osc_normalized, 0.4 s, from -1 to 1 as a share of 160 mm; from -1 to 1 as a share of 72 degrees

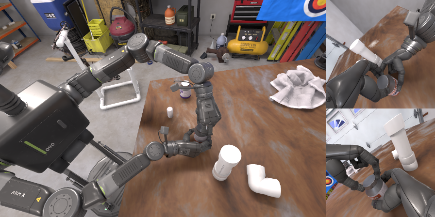R 585 316 990, 9 92 -37, 100 -9 0, 52, tips 16 12 124, 23 80 125, 7 79 125, -10 43 56, -22 42 51. L 587 320 1042, 1 0 -100, -64 77 0, 34, tips 20 -19 124, 23 -70 125, 6 -68 125, -10 -43 56, -22 -42 51. Camera 666 -14 1590, -39 50 -77, 86 49 -12

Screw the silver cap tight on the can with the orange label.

[0.003, 0.001, 0.001, -0.001, 0.001, -0.002, 0.21, 0.000, 0.000, 0.000, 0.000, 0.000, 0.000, 0.000, 0.000, 0.000, 0.000, 0.000, 0.000, 0.000, 0.000, 0.000, 0.000, -0.002, 0.000, -0.001, 0.001, -0.134, 0.60, -0.018, -0.001, 0.000, 0.000, 0.000, 0.000, 0.001, -0.006, 0.003, 0.000, 0.000, 0.000, 0.000, 0.000, 0.000]
